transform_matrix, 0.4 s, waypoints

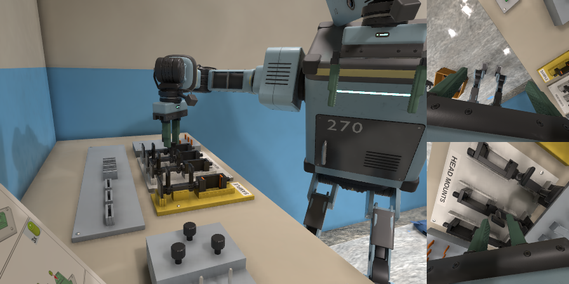R 350 -501 84, 0 0 -100, 100 5 0, 32. L 432 -4 250, 0 0 -100, 0 -100 0, 110. Base. Camera 969 -13 300, -84 -47 -27, -49 87 2
right matrix: -0.049 0.999 0.002 0.350 0.999 0.049 0.000 -0.501 0.000 0.002 -1.000 0.084; gripper: 0.032
left matrix: 1.000 0.000 0.000 0.432 0.000 -1.000 0.000 -0.004 0.000 0.000 -1.000 0.250; gripper: 0.110
base: 0.000 0.000 0.000

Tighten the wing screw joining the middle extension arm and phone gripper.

right matrix: -0.578 0.816 0.000 0.350 0.816 0.578 0.001 -0.500 0.001 0.001 -1.000 0.083; gripper: 0.000
left matrix: 1.000 0.000 0.000 0.432 0.000 -1.000 0.001 -0.004 0.000 -0.001 -1.000 0.250
